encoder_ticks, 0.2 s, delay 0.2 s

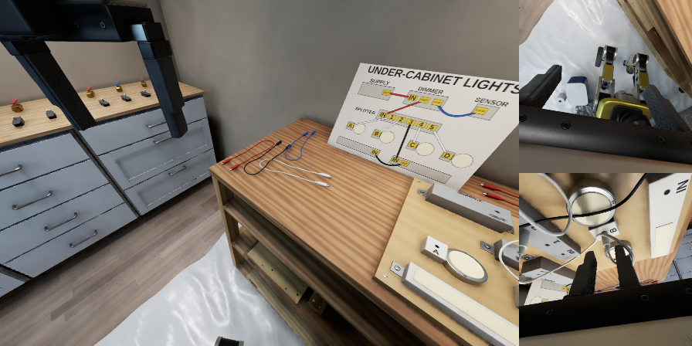R joints 88 126 -89 113 -59 71 116, 252 -476 97, 40 40 -83, -71 70 0, 26. L joints -13 136 54 116 -36 94 -124, 285 188 314, 0 0 -100, 0 -100 0, 110. Torso joints 397. Base. Head 8 41. Camera 123 12 398, 75 11 -66, 15 -99 0
3044,3477,1032,3331,1379,2857,3372,26,1899,3597,2657,3362,1640,3114,632,110,397,0,0,2048,2145,2515

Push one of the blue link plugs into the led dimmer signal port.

3026,3369,1156,3321,1363,3006,3368,26,1898,3597,2656,3363,1639,3113,632,110,397,0,0,2048,2145,2515
